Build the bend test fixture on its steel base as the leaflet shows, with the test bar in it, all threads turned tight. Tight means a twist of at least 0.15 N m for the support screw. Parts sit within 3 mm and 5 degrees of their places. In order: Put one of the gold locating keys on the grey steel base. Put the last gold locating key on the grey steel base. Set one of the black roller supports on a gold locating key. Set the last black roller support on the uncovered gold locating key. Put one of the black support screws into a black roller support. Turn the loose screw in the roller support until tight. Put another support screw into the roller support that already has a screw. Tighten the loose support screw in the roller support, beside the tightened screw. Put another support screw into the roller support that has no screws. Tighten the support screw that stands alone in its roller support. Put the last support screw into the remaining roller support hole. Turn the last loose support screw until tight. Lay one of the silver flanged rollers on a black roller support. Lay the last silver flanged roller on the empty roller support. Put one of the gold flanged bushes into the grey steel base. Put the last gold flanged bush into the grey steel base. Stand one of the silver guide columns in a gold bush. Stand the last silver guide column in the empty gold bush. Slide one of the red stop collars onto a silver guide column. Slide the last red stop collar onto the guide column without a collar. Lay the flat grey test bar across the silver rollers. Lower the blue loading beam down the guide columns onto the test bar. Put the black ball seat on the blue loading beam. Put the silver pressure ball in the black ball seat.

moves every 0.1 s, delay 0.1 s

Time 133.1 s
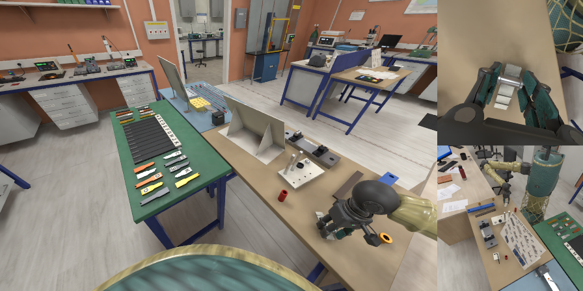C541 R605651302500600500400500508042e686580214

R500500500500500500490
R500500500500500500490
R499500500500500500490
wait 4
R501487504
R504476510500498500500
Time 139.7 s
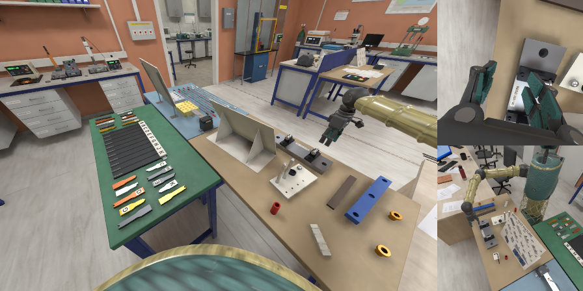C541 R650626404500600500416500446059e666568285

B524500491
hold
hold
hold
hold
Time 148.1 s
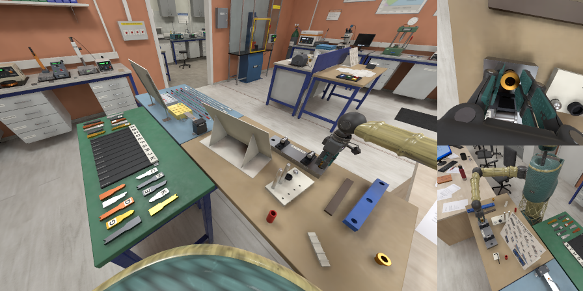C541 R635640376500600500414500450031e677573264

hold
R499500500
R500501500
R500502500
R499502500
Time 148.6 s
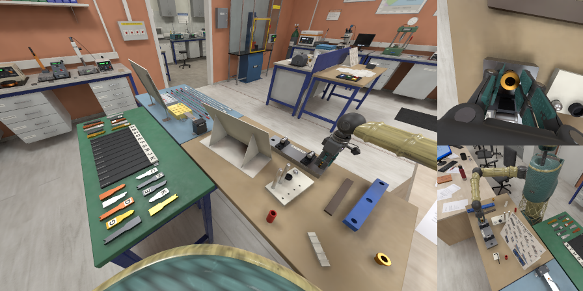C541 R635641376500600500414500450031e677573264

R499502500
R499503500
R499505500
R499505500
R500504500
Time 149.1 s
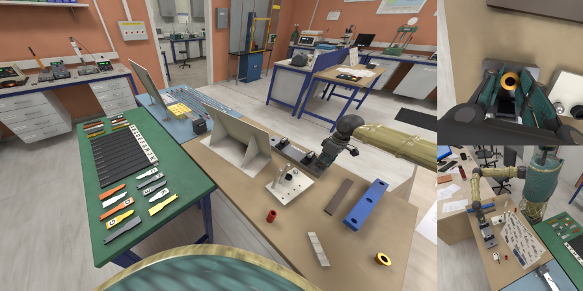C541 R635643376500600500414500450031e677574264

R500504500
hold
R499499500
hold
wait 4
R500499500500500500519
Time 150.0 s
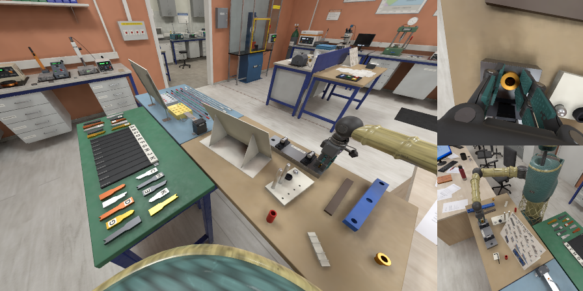C541 R635644376500600500414500450031e677574264

R499500500
R499500500
hold
hold
hold
R500488497500500500508
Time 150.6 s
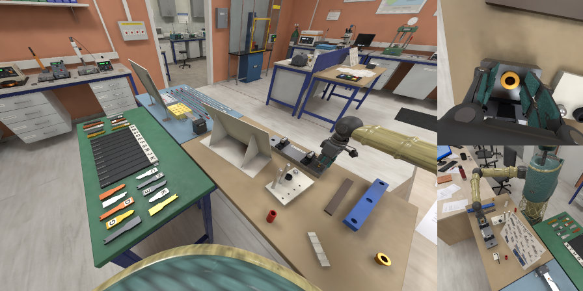C541 R635645376500600500414500450050e677574264

R500477492
R500479478
R501490463
R503496451
R503498444e514505447
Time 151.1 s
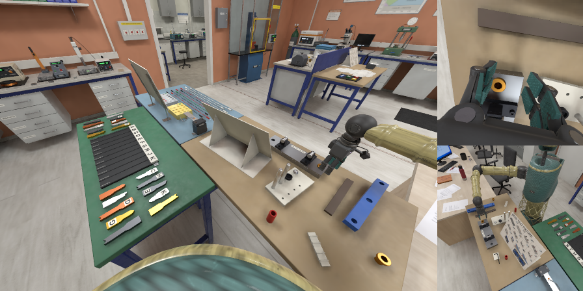C541 R636637364500600501414501450058e680571255

R502498442e512507445
R503498441e509507445
R503499441
R503499441
R502499442499500501500
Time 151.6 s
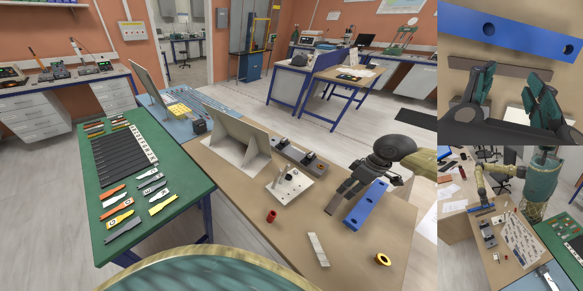C541 R638637332500600501414501450058e685575225

R502499442
R503501441
R503502441
R503504441
R503505442
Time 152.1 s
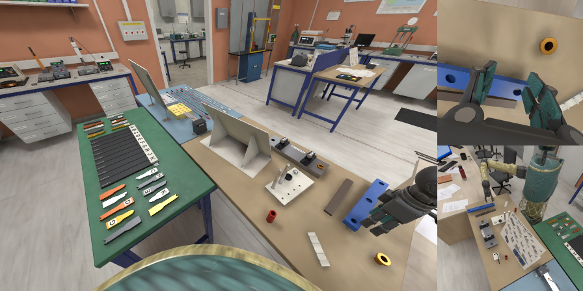C541 R639637300500600501414500450058e683580191

R502506443
R502507446
R502507455e477508448
R501505468e482503463
R500503483e490503482
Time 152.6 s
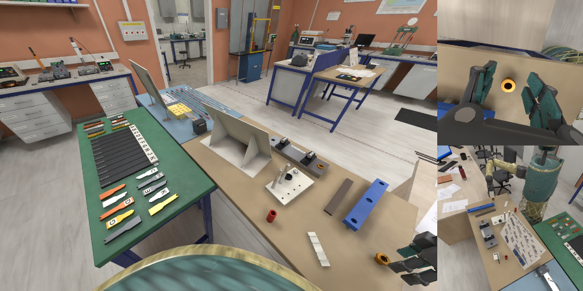C541 R641640273500600501414500450058e671587158

hold
hold
R500500500
hold
hold
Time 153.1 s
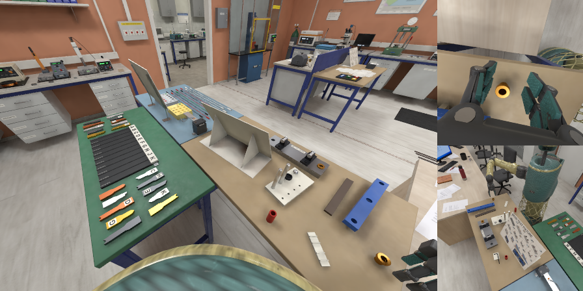C541 R641641270499600500414500450058e669588153

R495502509500500500492
R491504518
R489506523
R490508521
R493512513
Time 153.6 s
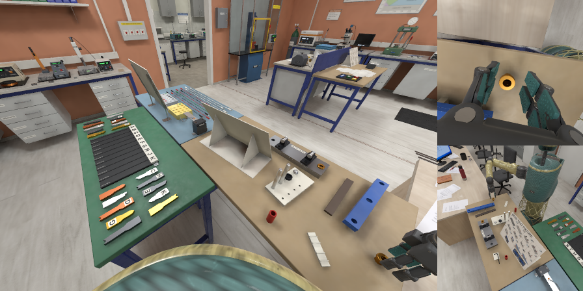C541 R637643277500600500414500450050e673586161

R496515506
R498510502
hold
hold
R499499499500500500460
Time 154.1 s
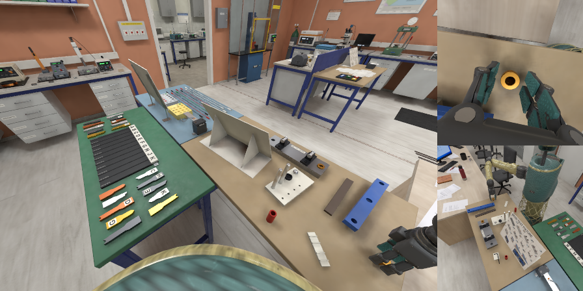C541 R636648280499600500414500450050e676585167

R500500500500500500460
R500500500500500500460
R499500500500500500490
R499500500500500500490
R499500500500500500490
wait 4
R499486503
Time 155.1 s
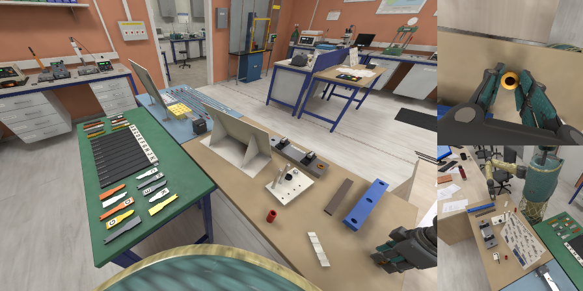C541 R636648280499600500414500450031e676585167

R498472508
R493465521
R489464534
R487471545
R485481550
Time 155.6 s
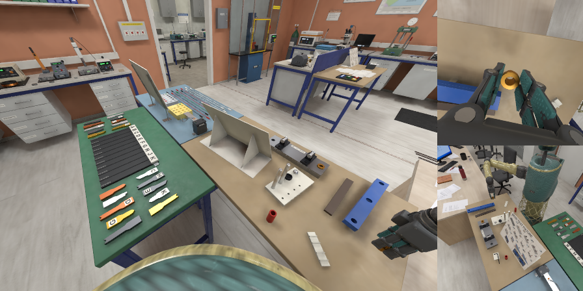C541 R633632291499600500414499450031e682581185

R483488553
R482493556e508486568
R482496557501500499500
R483497556
R483495555
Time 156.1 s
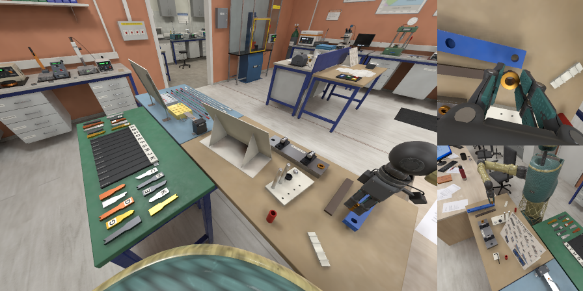C541 R625627318500600499414499450031e686573215

R482495555
R483496556e491492557
R483496557e488495557
R483496556
R483496555
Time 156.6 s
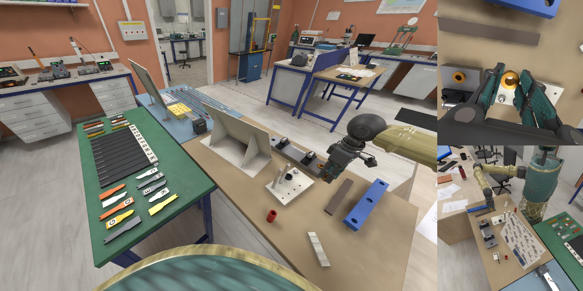C541 R614625352500600499414499450031e679567255

R483496555
R483496556e478497551
R483496557e476500550
R484497556
R484496556
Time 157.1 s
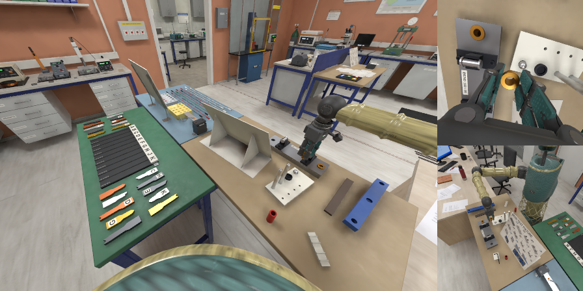C541 R605623383499600499414499450031e666564284

R483496556
R483497556
R484498556
R485501553e465504539
R486507550e465508536
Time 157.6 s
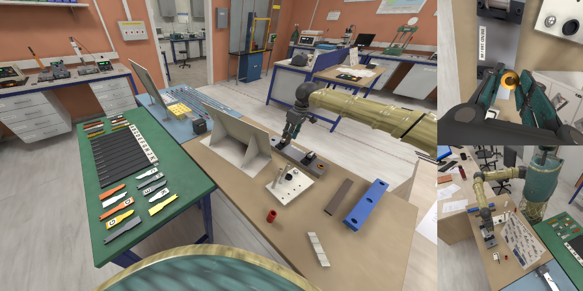C541 R596621413499600499414499450031e647564308

R488522542e469514531
R491535532
R495535523
R498528515
R499516507
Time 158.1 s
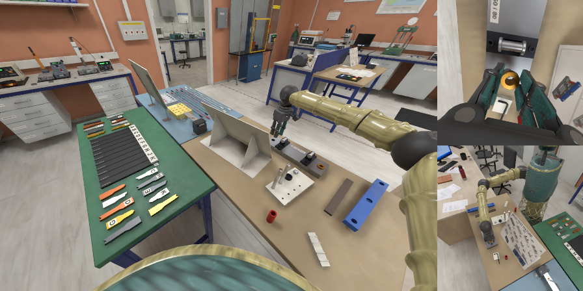C541 R590635432500600499414499450031e634572321

hold
hold
hold
hold
hold
R501499500
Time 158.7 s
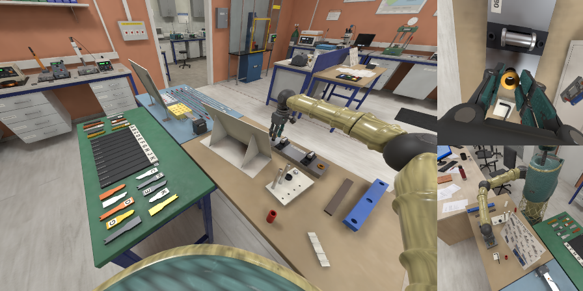C541 R590638433500600500414500450031e634573321

hold
R501500500
hold
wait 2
R499500499
R499501499
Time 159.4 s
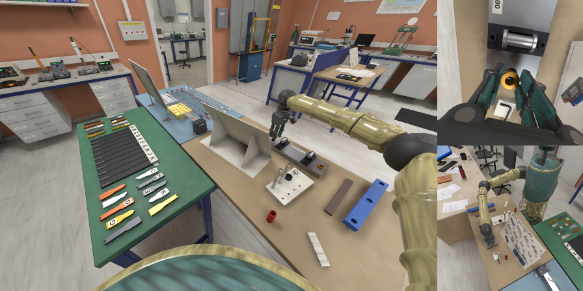C541 R591638433500600500414500450031e634573321

R499503499
R499503500
R499503500
hold
R500501500
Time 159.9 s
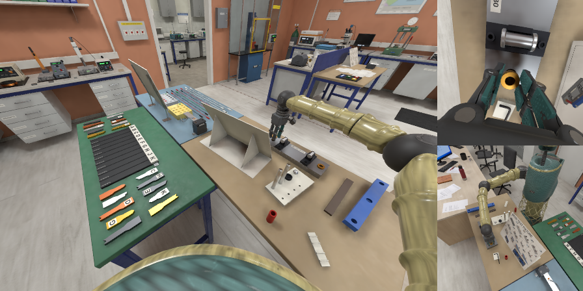C541 R590640433500600500414500450031e634573321

R500501500
R500502500
hold
R499501499
R499502499
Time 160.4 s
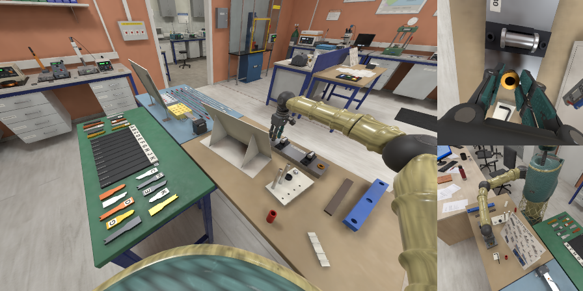C541 R590640433500600500414500450031e634574321

R500499500
hold
hold
hold
hold
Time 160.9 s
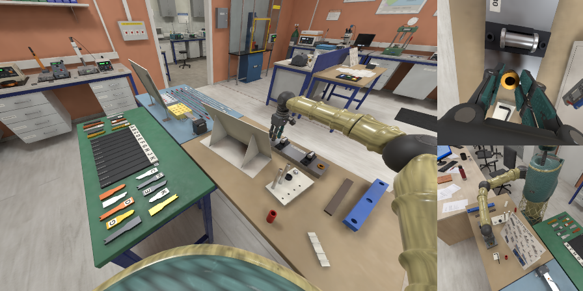C541 R590640433500600500414500450031e634574321

hold
R500500500
R500501500
hold
R499501501
R498501500
hold
R499501499
R500501499
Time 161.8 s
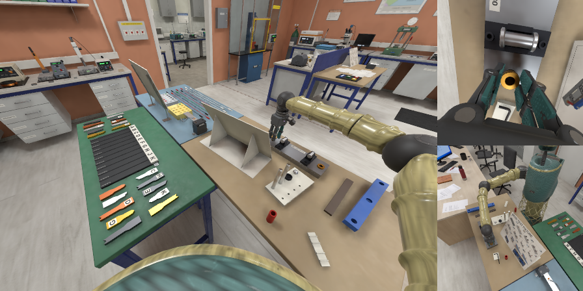C541 R590641433500600500414500450031e634574321

R501500499
hold
R501499500
R501500501
R500500501
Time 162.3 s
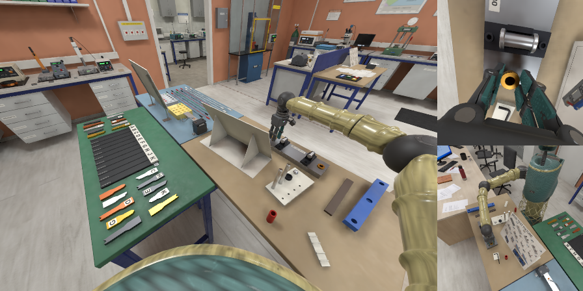C541 R590641433499600500414499450031e634574321

hold
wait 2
R500501500
R500503500
R500505500
R500506500
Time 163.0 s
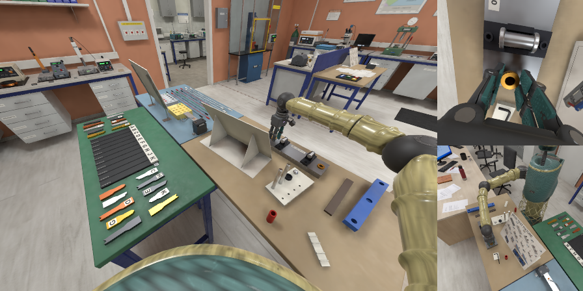C541 R590642433500600500414500450031e634574321

R500506500
R500505500
R500504500
hold
hold
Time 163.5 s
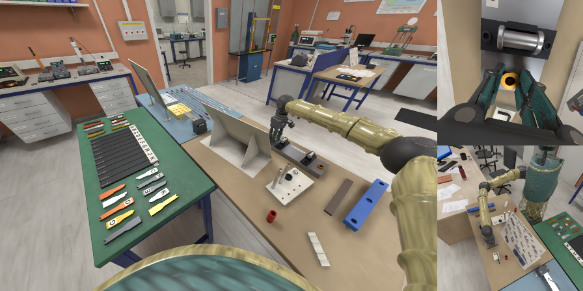C541 R590645433500600500414500450031e634576321

hold
R500500500500500500519
hold
hold
hold
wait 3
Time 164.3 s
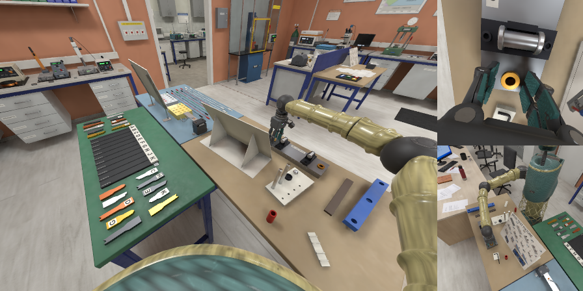C541 R590645433500600500414500450050e634576321

R499485498500499500497
R499469494500496500500
R498458482500490500500
R495457470500482500500
R494463458500474500500
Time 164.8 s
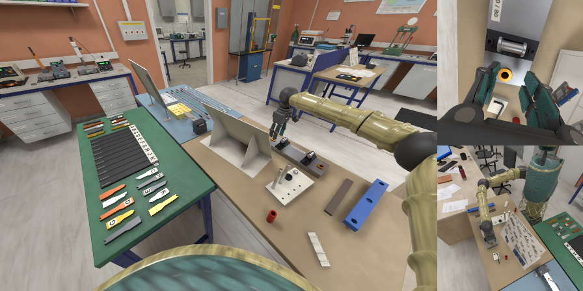C541 R589629425500600501422501437047e640567316

R493471449499469500500e531488469
R493476445499467500500e530493469
R492478444498467500500
R492478443498466500500
R492478443498466501500
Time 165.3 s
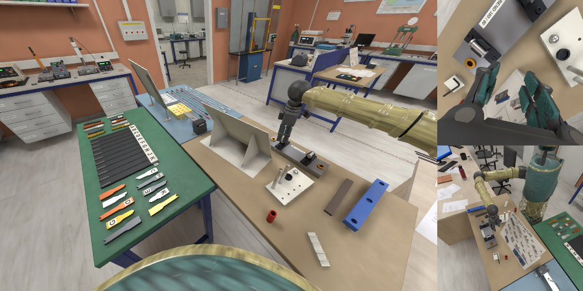C541 R586616399501600501467501406047e653562302

R492480444498466501500e522496470
R492482443499465500500e521498470
R492486443499465500500e520500470
R492491444498467500500e517502473
R494500454498473500500
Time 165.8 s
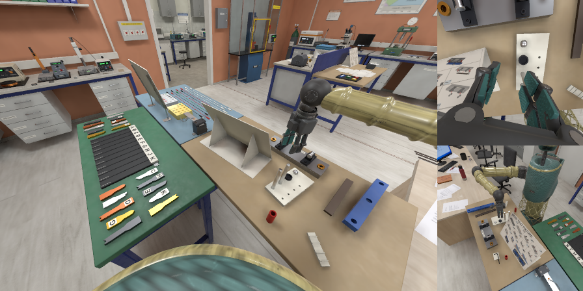C541 R581606368500600502531502405047e665559285

R496508468498480500500
R497508483498489500500
hold
hold
hold
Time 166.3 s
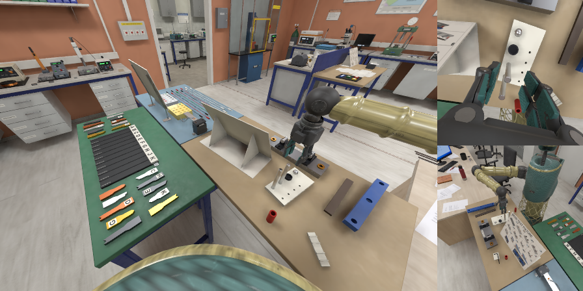C541 R580608356500600500553500415047e669561277

hold
hold
R493509496500500501481
R488519493
R492525495500499500500
R497526499
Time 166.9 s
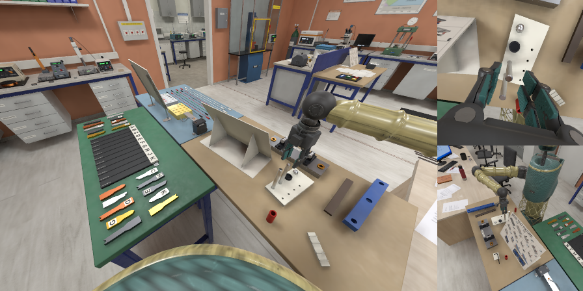C541 R577613355500600500553500415033e669562278

R499526500
R499523499e501513501
R500513499e501510500
R500504500
R499500500
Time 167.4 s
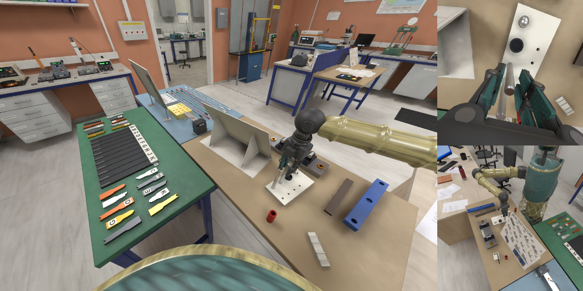C541 R577625355500600500553500415028e670568279

hold
hold
R500499500
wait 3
R499499500500500500472
hold
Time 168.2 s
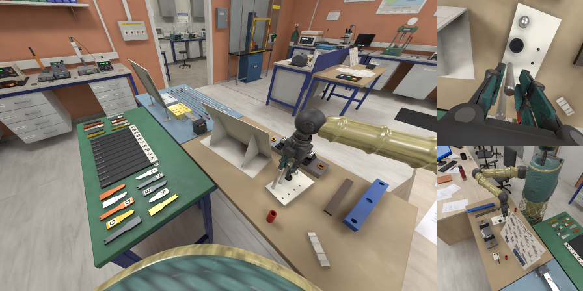C541 R577625355500600500553500416028e670568279

hold
R500500500
hold
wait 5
R499501500
hold
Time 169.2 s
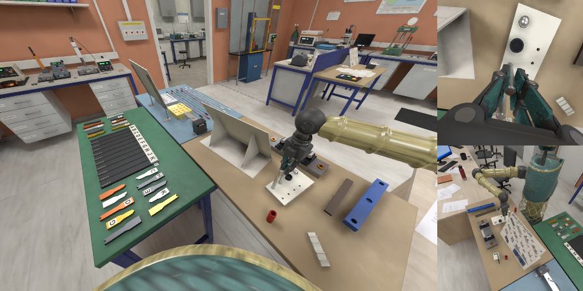C541 R577625355499600500553500416012e670568279

hold
hold
R501488500
R504475501
R514471505
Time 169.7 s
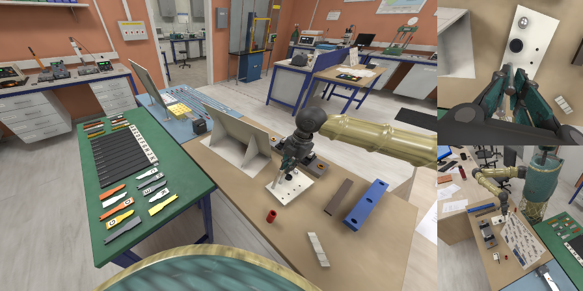C541 R577621355499600500554500416012e670567278

R526476510
R540484516e508500484
R549492519e510505481
R551497519e508503483
R552498519e507503485
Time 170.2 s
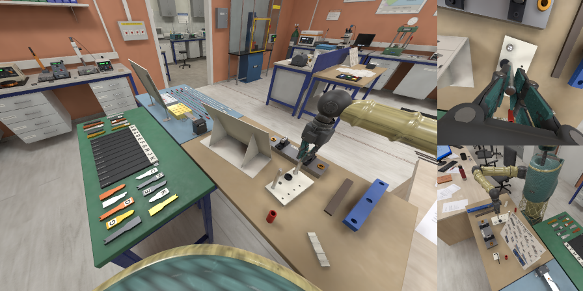C541 R599612363499600499553500416012e674565269

R551499520e506503487
R551500520e505503489
R551501520e503505494
R548503518
R538505514
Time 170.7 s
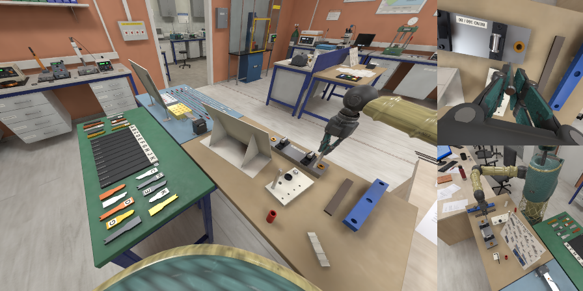C541 R628613373499600499553500416012e676567264

R527505510
R513503505
R503500502
hold
hold
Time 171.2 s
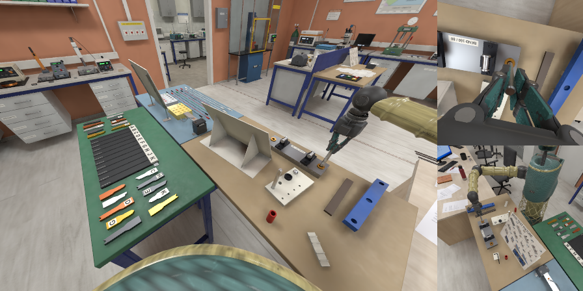C541 R635615376499600500553500416012e676568264

hold
hold
hold
R498498500
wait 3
R499500500
R500502501
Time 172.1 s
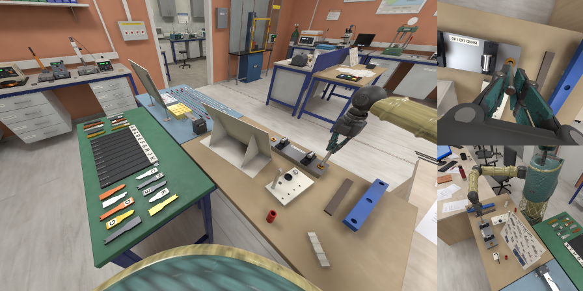C541 R635615376500600500553500416012e676568264

R500504501
R499504500
R499504499
R499504500
R499505500
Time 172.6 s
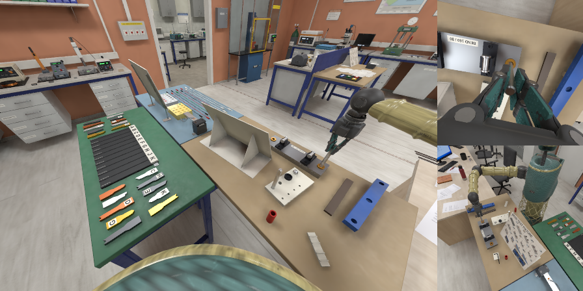C541 R635617376500600500553500415012e676568264

R499504500
R499504500
R499504500
R499504500
R499504500
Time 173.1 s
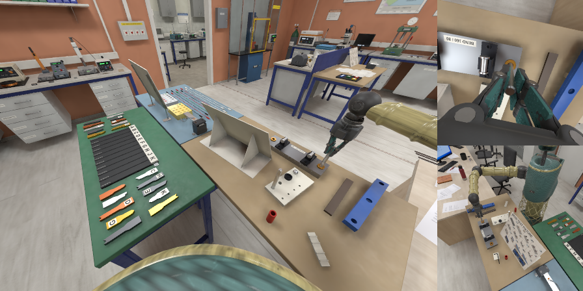C541 R635621376500600500553500416012e677570264

R499504500
R499504500
R499504500
R499504500
R499504500
